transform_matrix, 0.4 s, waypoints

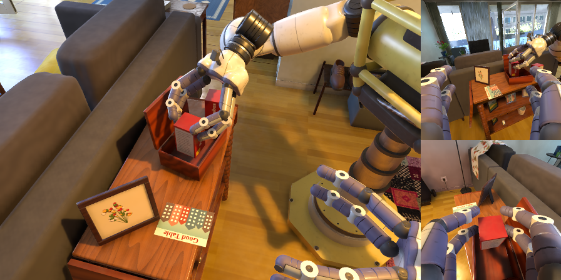R 787 -102 188, 75 41 -52, 54 -83 12, 51, tips 29 -40 233, 29 37 232, -29 46 234, -29 -47 234. L 667 307 269, 64 -76 -7, -76 -63 -13, 202, tips 29 117 235, 29 -117 234, -29 -117 234, -29 117 234. Camera 918 483 759, -22 -64 -73, -95 32 0
right matrix: 0.384 0.544 0.746 0.787 0.374 -0.830 0.413 -0.102 0.844 0.120 -0.523 0.188; gripper: 0.051; thumb: 0.029 -0.040 0.233; index: 0.029 0.037 0.232; middle: -0.029 0.046 0.234; ring: -0.029 -0.047 0.234
left matrix: -0.058 -0.763 0.643 0.667 -0.140 -0.632 -0.762 0.307 0.988 -0.135 -0.070 0.269; gripper: 0.202; thumb: 0.029 0.117 0.235; index: 0.029 -0.117 0.234; middle: -0.029 -0.117 0.234; ring: -0.029 0.117 0.234

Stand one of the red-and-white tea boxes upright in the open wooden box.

right matrix: 0.379 0.551 0.743 0.788 0.370 -0.826 0.424 -0.101 0.848 0.115 -0.517 0.138; index: 0.029 0.036 0.232; middle: -0.029 0.036 0.232; ring: -0.029 -0.037 0.232
left matrix: -0.059 -0.763 0.643 0.667 -0.140 -0.632 -0.762 0.307 0.988 -0.135 -0.070 0.269
